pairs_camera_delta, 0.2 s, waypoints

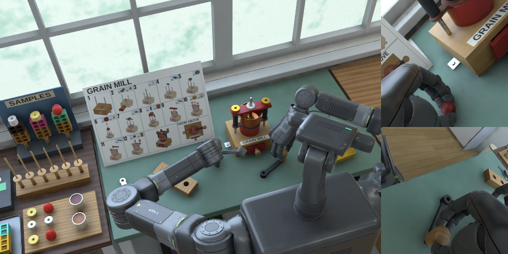R 321 87 1644, 7 63 78, -76 54 -37, 23, tips 15 27 125, 24 65 125, 6 65 126, -11 43 56, -22 42 51. L 94 121 1680, 11 62 78, 0 78 -63, 13, tips 15 -33 124, 24 -60 125, 6 -60 125, -10 -43 56, -22 -41 51. Base. Camera 1387, -7 -64 -77

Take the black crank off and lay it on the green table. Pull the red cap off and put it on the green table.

R: position x=+1 y=+0 z=+1 rotation rx=-0.1 ry=+0.0 rz=+0.1 grip=+1 thumb thumb_x=+0 thumb_y=+0 thumb_z=+0 index index_x=+0 index_y=+2 index_z=+0 middle middle_x=+0 middle_y=+2 middle_z=+0 ring ring_x=+0 ring_y=+0 ring_z=+0 little little_x=+0 little_y=+0 little_z=+0 | L: position x=+0 y=+0 z=+1 rotation rx=-0.1 ry=-0.3 rz=-0.3 grip=+1 thumb thumb_x=+0 thumb_y=+0 thumb_z=+0 index index_x=+0 index_y=-1 index_z=+0 middle middle_x=+0 middle_y=-2 middle_z=+0 ring ring_x=+0 ring_y=+1 ring_z=+0 little little_x=+0 little_y=+0 little_z=+0 | base forward=+0 left=+0 turn_left=+0.0
